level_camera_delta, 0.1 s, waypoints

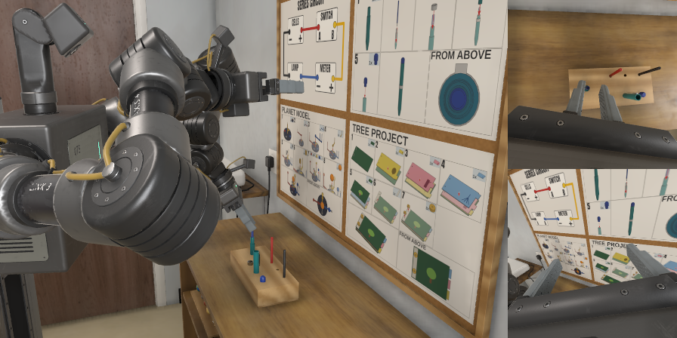R 32 54 808, 68 7 73, 73 -13 -67, 110. L -14 408 1047, 52 85 3, 7 0 -100, 25. Camera 540, 0 24 97, 100 1 0

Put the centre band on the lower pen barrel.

R500500499 L499505456500500501500
